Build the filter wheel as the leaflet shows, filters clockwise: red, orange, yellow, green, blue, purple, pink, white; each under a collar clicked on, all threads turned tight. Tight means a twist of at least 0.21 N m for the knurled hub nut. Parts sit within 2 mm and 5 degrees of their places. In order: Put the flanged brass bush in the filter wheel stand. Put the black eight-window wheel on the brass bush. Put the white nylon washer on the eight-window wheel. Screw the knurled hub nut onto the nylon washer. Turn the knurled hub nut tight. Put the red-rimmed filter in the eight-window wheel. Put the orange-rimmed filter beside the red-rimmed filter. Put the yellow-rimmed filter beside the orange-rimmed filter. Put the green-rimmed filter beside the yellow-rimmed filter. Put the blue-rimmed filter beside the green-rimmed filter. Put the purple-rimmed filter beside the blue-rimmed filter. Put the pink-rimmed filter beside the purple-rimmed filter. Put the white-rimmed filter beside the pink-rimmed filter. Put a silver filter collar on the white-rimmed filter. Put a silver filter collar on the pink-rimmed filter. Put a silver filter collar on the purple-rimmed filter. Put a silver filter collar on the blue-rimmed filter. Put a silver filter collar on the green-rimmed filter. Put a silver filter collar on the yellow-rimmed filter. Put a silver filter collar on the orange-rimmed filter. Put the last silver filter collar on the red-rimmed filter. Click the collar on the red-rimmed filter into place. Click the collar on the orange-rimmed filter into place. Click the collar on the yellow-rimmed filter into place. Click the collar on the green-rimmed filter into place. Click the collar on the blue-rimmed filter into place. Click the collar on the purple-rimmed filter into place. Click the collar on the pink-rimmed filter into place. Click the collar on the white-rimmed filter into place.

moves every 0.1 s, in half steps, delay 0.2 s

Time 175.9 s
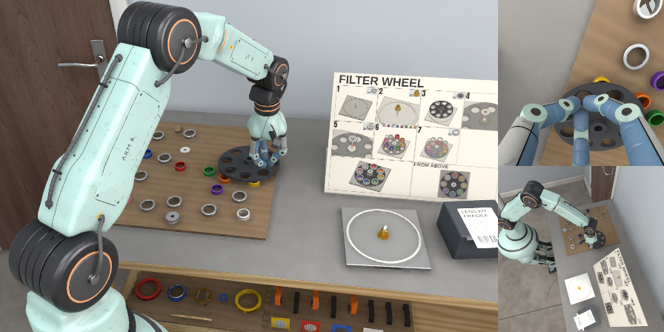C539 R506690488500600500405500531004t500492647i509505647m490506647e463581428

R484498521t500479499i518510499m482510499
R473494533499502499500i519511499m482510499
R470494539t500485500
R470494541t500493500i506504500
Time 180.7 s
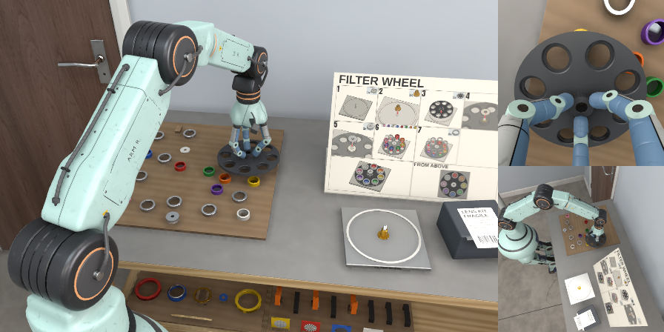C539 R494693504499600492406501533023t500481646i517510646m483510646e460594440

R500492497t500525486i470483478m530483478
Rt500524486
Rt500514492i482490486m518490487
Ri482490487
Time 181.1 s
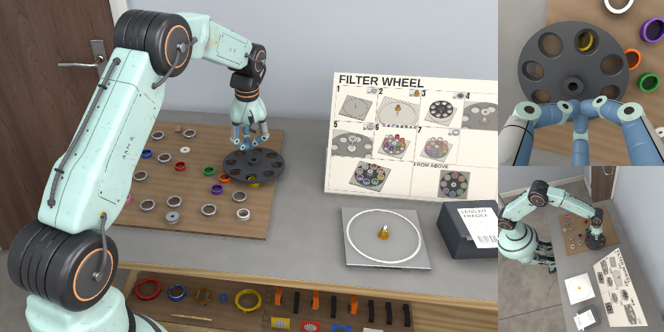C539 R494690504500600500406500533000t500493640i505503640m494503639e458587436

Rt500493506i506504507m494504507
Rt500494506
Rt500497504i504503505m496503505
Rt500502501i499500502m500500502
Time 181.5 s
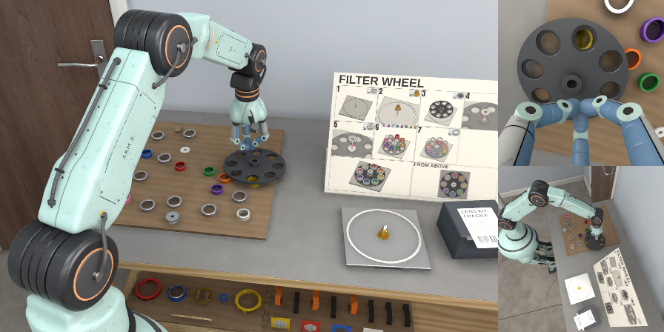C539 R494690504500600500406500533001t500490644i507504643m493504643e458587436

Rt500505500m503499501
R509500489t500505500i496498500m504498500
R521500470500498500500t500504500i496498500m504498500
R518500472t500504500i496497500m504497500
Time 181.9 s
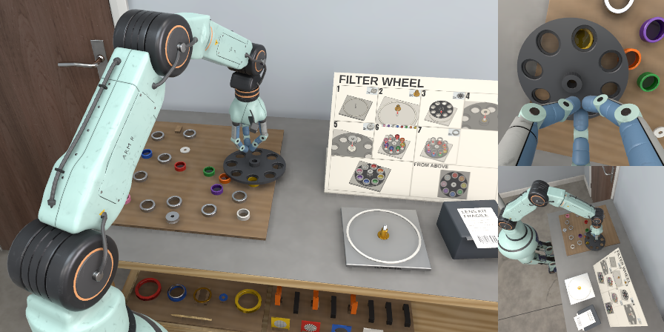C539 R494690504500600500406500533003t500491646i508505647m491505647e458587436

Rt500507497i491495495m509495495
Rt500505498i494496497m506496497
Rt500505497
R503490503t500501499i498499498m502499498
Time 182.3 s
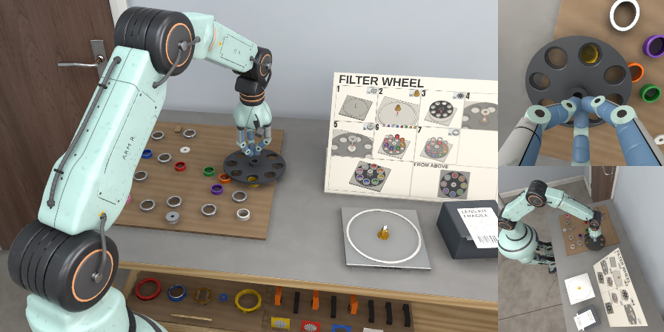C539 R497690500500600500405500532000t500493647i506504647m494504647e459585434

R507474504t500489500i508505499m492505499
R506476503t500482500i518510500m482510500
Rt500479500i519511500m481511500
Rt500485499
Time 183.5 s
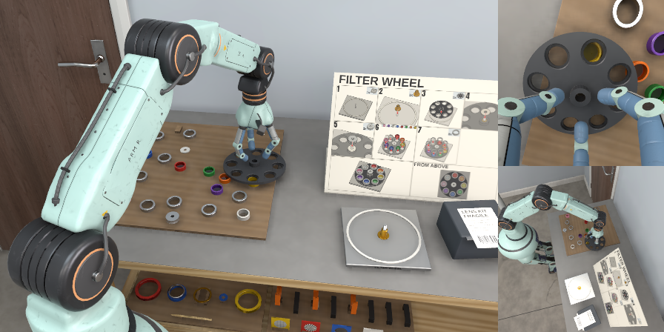C539 R498695502498600491405501532046t500469647i527516647m473516647e461592438

R499514499
hold
hold
hold
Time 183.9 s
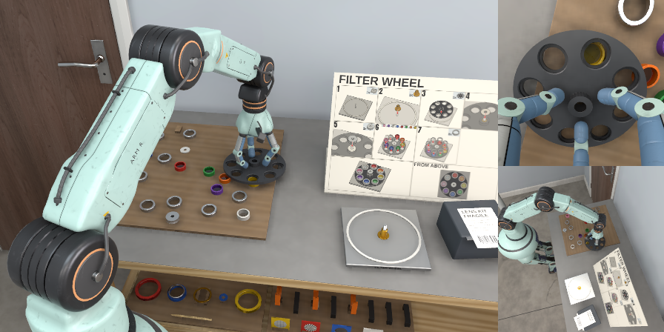C539 R498700501498600491405501533046t500469647i527516647m473516647e462596440

Rt500504500i497498500m503498500
Rt500505500i496497500m504497500
Rt500506500i496497500m504497500
Rt500505500i496497500m504497500
Rt500505500i495497500m504498500
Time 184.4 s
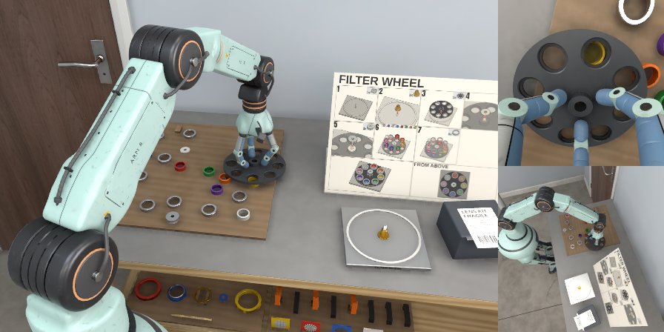C539 R498700502498600491405501533039t500473647i524514647m476514647e462596440

Rt500505500m504498500
Rt500501500i495498500m505498500
Ri499500500m504498500
Rm505497500
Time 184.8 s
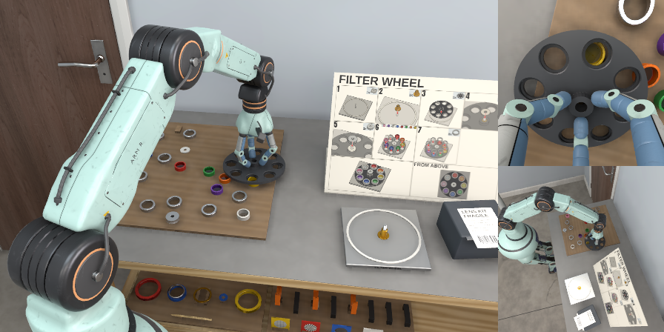C539 R498700501498600491405501533028t500478647i520511647m480511647e462596440

Rt500510496i489494495m510494495
Rt500518492i478488488m520489488
Rt500521490i475486485m523487485
Rt500519491
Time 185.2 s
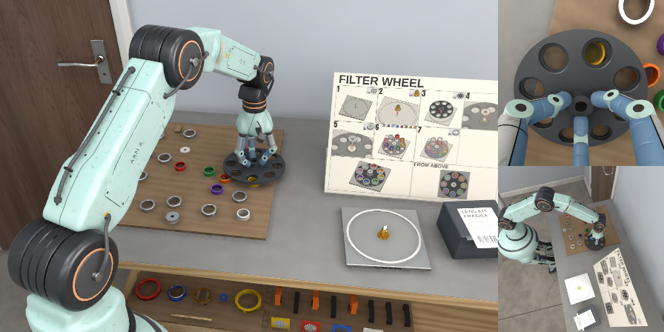C539 R498700502498600491405501533025t500479647i519511647m483510647e462596440

hold
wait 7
R500494500
R500484500
R500470500
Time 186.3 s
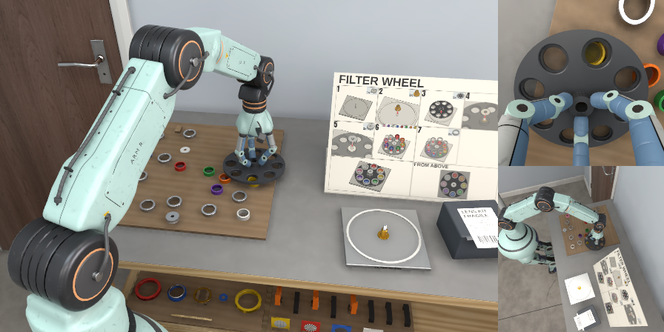C539 R498700502498600491405501533023t500480646i518511646m484510646e462596440

R500456500
R500462497509500497500t500521489i474483482m524486483
R499476496517500498500t500523487i471482479m527485481
R499488496514500498500t500526485i468481476m529483478
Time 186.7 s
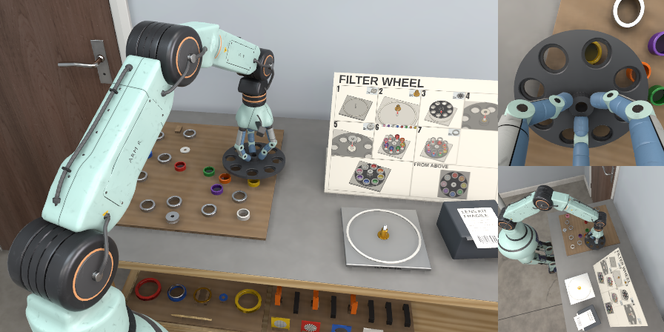C539 R498694502498600491405501533023t500480646i518511646m484509646e461593439

hold
hold
R501500501t500525486
hold
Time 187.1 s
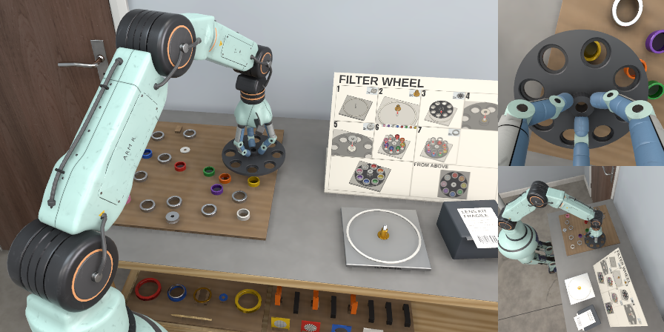C539 R498690501500600500405500533023t500481646i518511646m485510646e460587435

hold
R508500488
R519500471
R539498445
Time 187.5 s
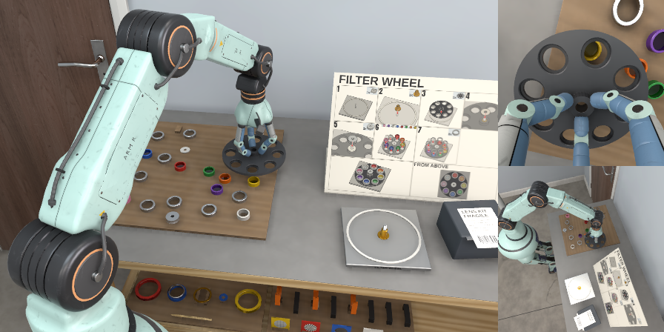C539 R498691501500600499405500533023t500481646i518511646m485510646e460587435

R552496424
R561496413501498501500
R564496413
R565498415
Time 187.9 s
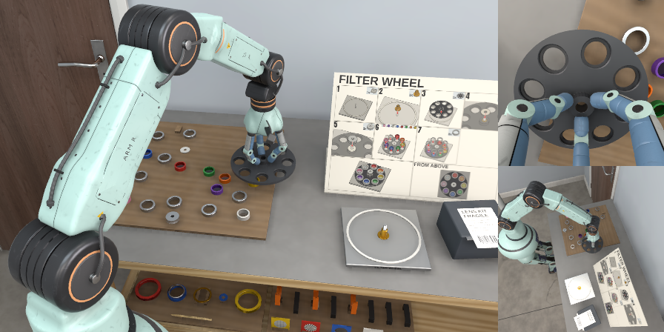C539 R505691490500600500406500533023t500481646i518511646m485510646e463582429

R568498418499500499500
R572498419
R574498423m528484480
R578498428
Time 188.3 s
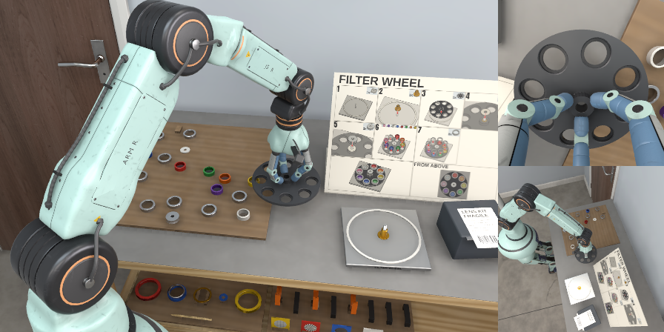C539 R520690471500600500405500532023t500481646i518511646m485510646e469578421

R585498432
R589500440
R592500447500498500500
R598500453
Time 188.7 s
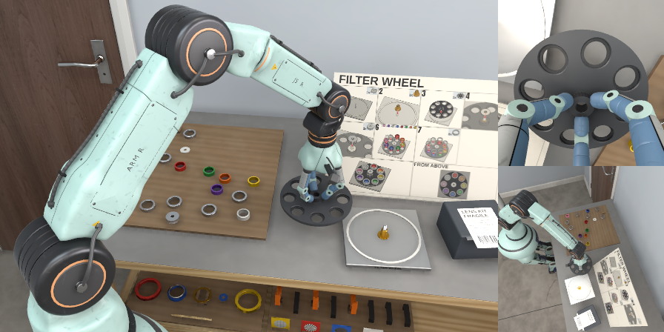C539 R537690455500600500405500532023t500481646i518511646m485510646e477579414

R598500458
R588500465
R575500472
R556500481
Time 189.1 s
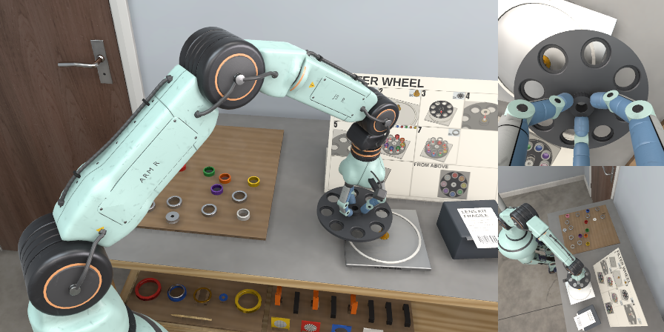C539 R558690444499600500405499531023t500481646i518511646m485510646e489587409

R537500487
R520498492
R507498496
hold
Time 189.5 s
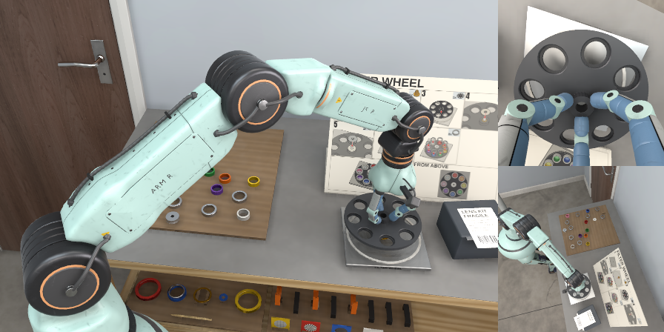C539 R571690439499600500405499531023t500481646i518511646m485510646e497594407

hold
hold
R501502501
R504506502499502499500
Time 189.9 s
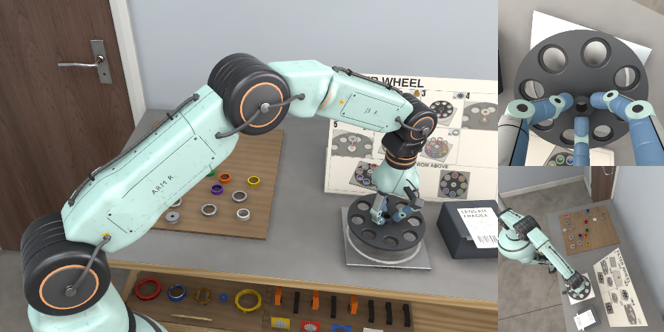C539 R571690438500600500405500531023t500481646i518511646m485510646e497595407

R503510500500504500500
R501510501
R500510500
R500510500
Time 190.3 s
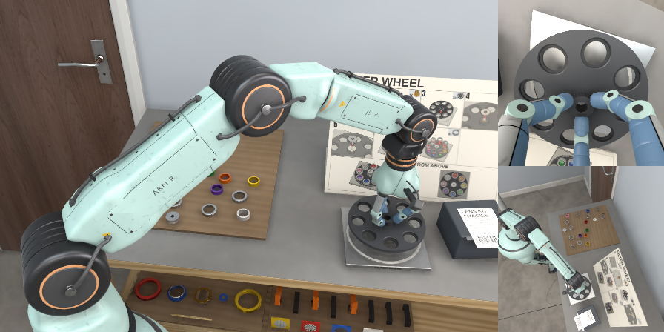C539 R572692439500600500405500533023t500481646i518511646m485510646e498596407

R500510500
R500510500
R499512499
R499512499
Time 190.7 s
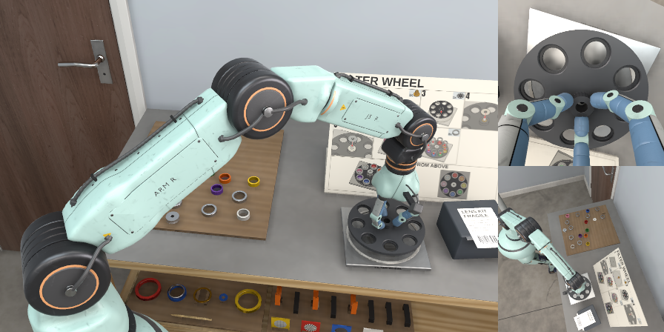C539 R572694439500600500405500533023t500481646i518511646m485510646e499597407

R500510500
R501510501
R500510500
R500510500i467480475
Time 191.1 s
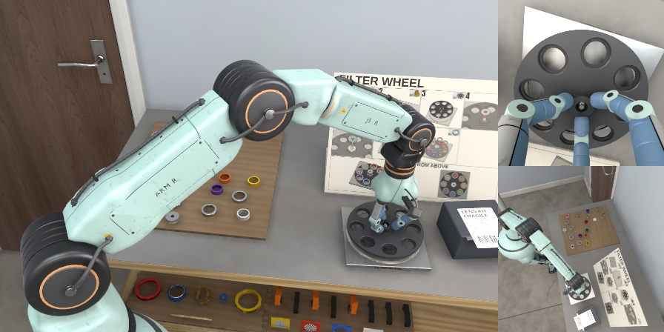C539 R572697439500600500405500533023t500481646i518511646m485510646e499598407

R500510500
R500510500
R500510500
R500510500
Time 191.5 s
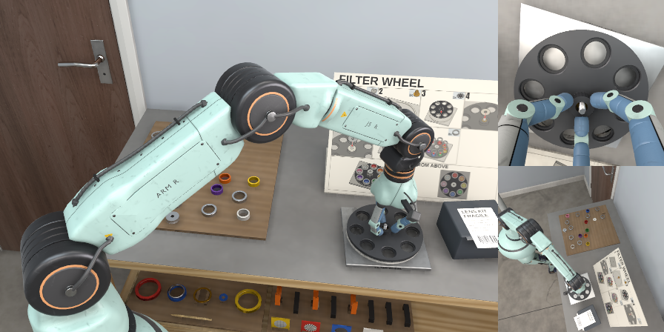C539 R572699439500600500405500533023t500481646i518511646m485510646e500599408

R500508500
hold
R500500500
hold
hold
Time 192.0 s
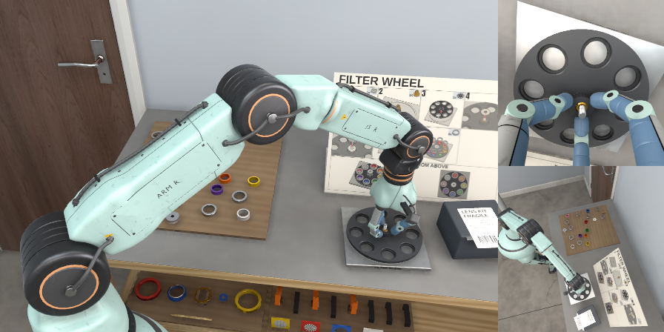C539 R572701439500600500405500533023t500481646i518511646m485510646e500600408

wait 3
Rt500516492i479487487m518490490
Rt500503499i496498499m503498499
Rt500498500i501501500m499501500
Rt500496500i503502500m497502500
Rt500494500i505503500m494503500
Rt500493500i505503500m493504500
Rt500496500i504502500m495502500
Ri502500500
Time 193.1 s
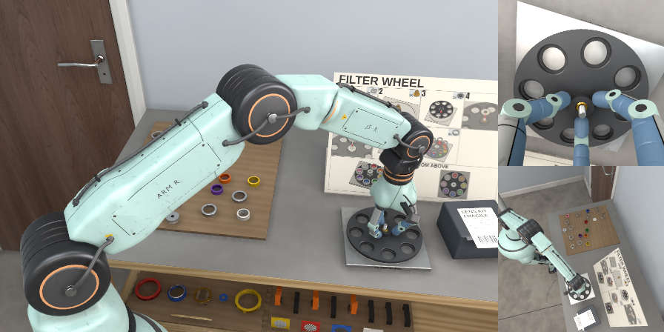C539 R572701439500600500405500533031t500476646i521513647m481512646e500600408

R500494500
R500482500
R500468500
R500456500
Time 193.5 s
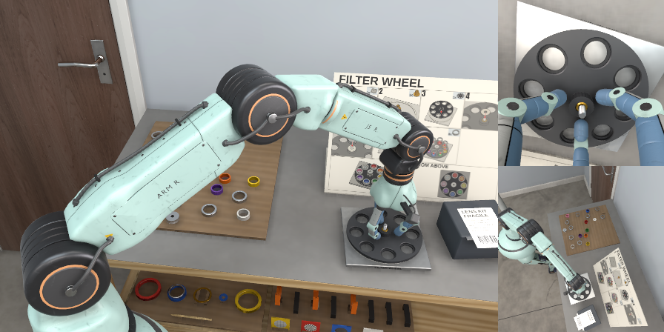C539 R572700439500600500405500533040t500472646i525514647m476514646e500600408

R500456500
R499474499
hold
hold
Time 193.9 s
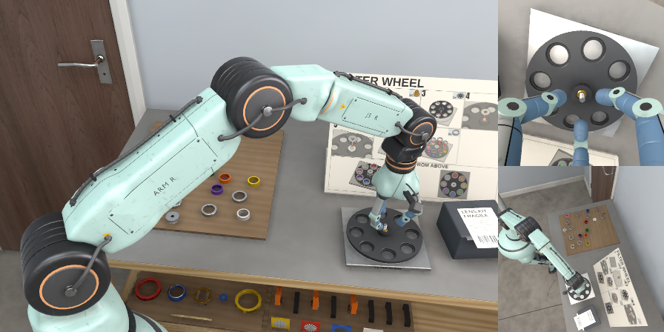C539 R572692439500600500405500533040t500472646i525514647m476514646e498596407

hold
Rt500494502i504503502m495503502
Rt500480505i518511505m481511505
Rt500463504i534520503m466520503
Rt500457499i539522498m462522499
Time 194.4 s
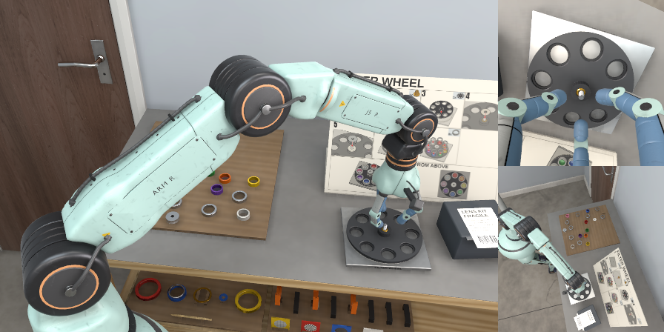C539 R572691438500600500405500533041t500471647i525514647m475514647e498596407

Rt500465495i530517495m469518495
Rt500481496
Rt500492498
hold
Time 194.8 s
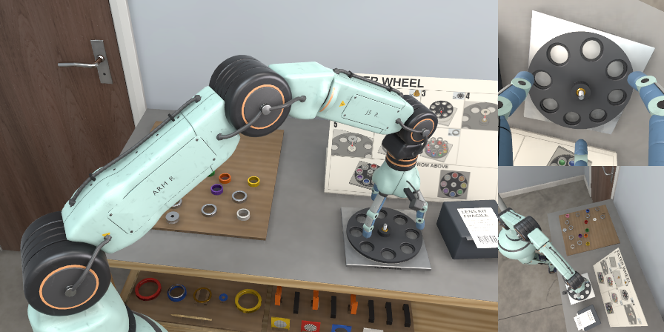C539 R572691438500600500405500533131t500426649i564537649m437537649e498596407

hold
R477500516500506500500t500507500i494497500m507496500
R449500534500512500500t500513500i490494500m511494500
R427500548499514499500i490494500m510494500
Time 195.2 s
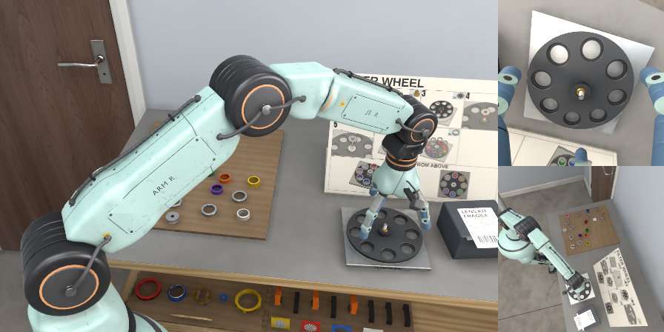C539 R572691438500600500405500533142t500418647i570540647m429541646e498596407

R414500558499516499500t500509500i491495500m510494500
R409498560500516500500t500506500i491495500m510494500
R409498560501514501500t500505500i491495500m510494500
R412500558501514501500t500505500i491495500m510494500
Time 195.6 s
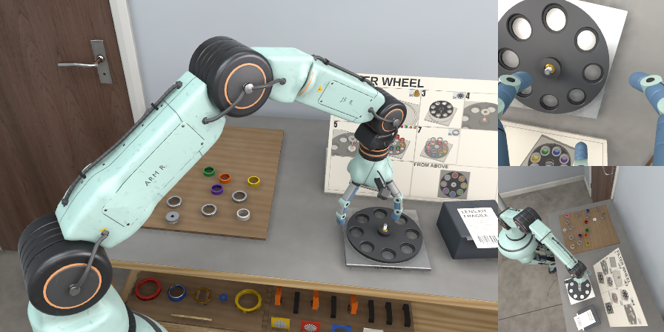C539 R558691448501600500409501542121t500431647i559534647m441534647e489589412

R410500559499516501500t500507500i491495500m510494500
R410500559499516501500t500508500i490494500m510494500
R410500559500514500500t500508500i490494500m510494498
R410498559501514501500t500508499i490494496m510494493
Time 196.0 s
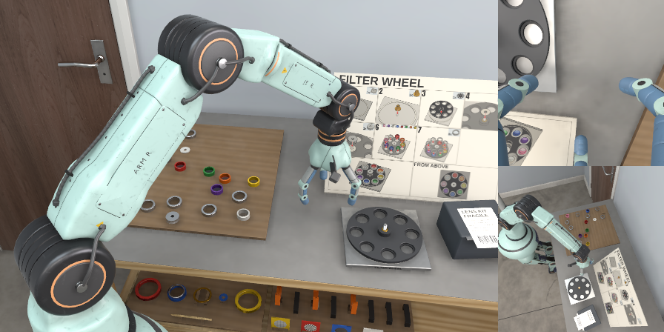C539 R538691462501600500415501553098t500438647i548528647m453527647e478582418

R409498560501514501500t500508500i490494492m510494490
R409500560500514500500t500509500i489494487m511494488
R411500560500514500500t500511495i490494489m510494492
R410500559501516501500t500512492i492495494m504498496
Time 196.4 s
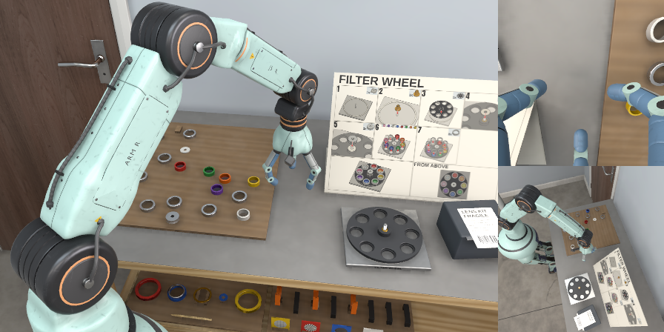C539 R518691475501600500421500562071t500449647i535520643m466519641e468579423

R410500559501516501500t500511489i497498498m503499499
R410500559501514501500t500513490i497499499m502499499
R409500560499514501500t500510494m501499499
R411500560499514501500t500504501i492496496m507496496
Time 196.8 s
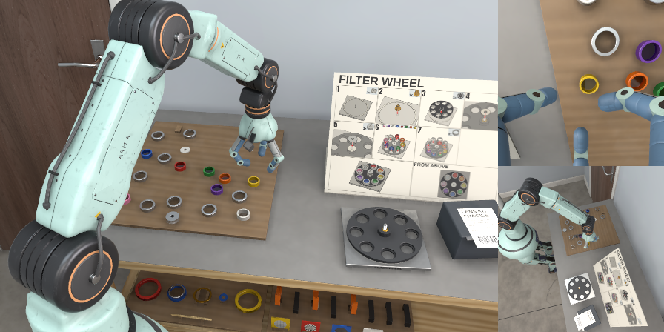C539 R499691488501600500429501571047t500463639i525514633m475515633e459579428

R411500560501514501500t500493504i499499500m501499500
R409500560501516501500t500498499m500500501
R410500559500516500500t500502497
R412504558500514500500t500505496
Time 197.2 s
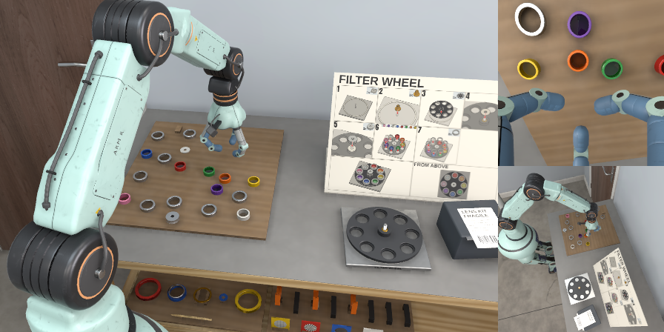C539 R479691502500600500437501578036t500470636i520512631m479512631e451582434

R412506558501514501500
R423508552501514501500t500502499
R436510543501516501500
R455510531503516500500t500501500
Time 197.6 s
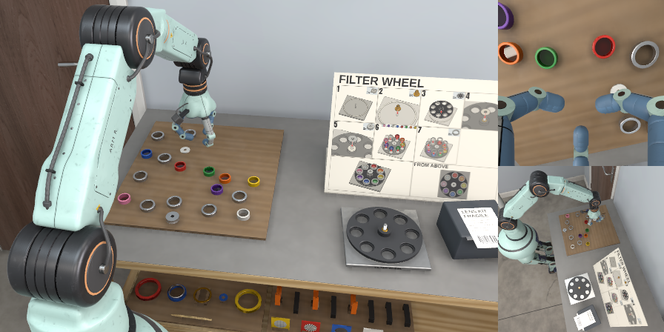C539 R459691515500600499447501585038t500472633i523513633m477513632e442587441

R470508520501514499500
R485504511500508500500
hold
R500500500
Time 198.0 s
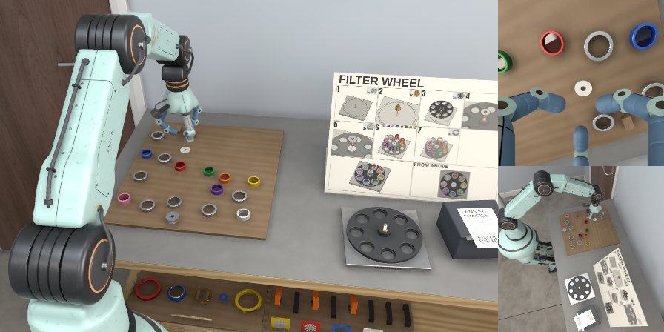C539 R449693522501600500457501590037t500473632i523513633m477513632e438592445

hold
R500504500
R501524499
R500546497
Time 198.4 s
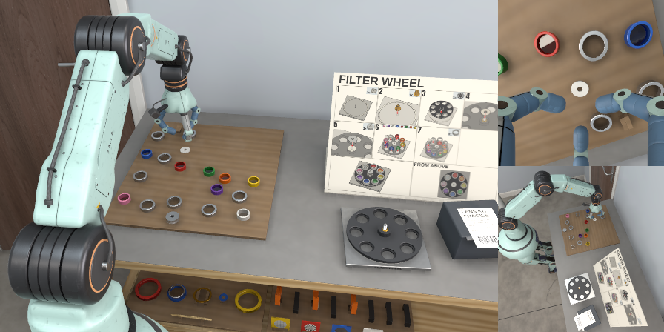C539 R448694523500600500458500591037t500473632i523513633m477513632e437592446

R500556497
R499554499
R500538500
R500516500
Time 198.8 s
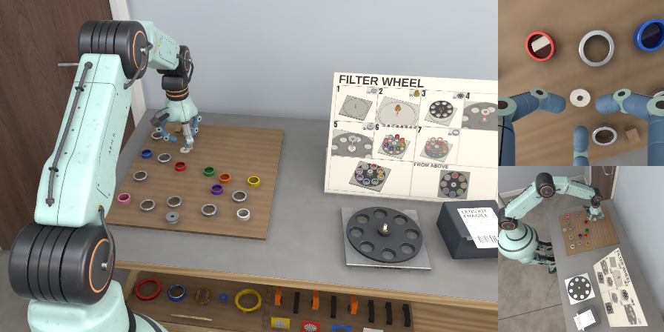C539 R448702522500600500458501591037t500473632i523513633m477513632e438596448

R500508500
R500508500
hold
hold
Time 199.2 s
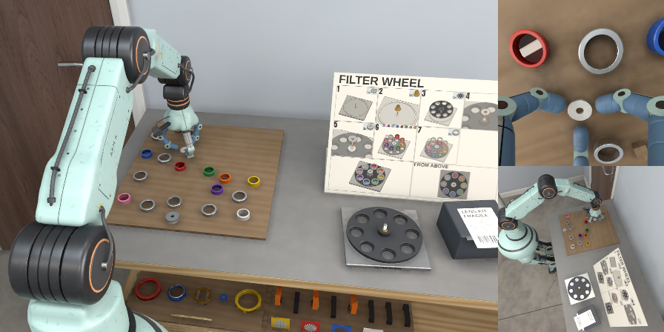C539 R448707522500600500458500591037t500473632i523513633m477513632e438599449

Rt500505500i496498500m504498500
hold
Ri496498500
Rt500503500i496498500m504498500
Rt500503500
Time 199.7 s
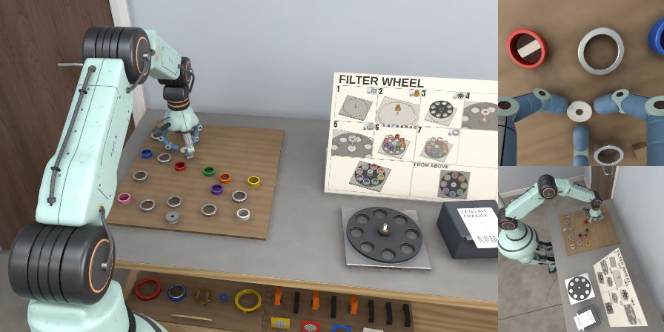C539 R448708522500600500458500591031t500476632i520512632m479512632e438599449

Rt500503500i496498500m504498500
R500502500t500503500i496498500m504498500
Rt500499500i500500501m500500501
Rt500501499i498499499m502499499
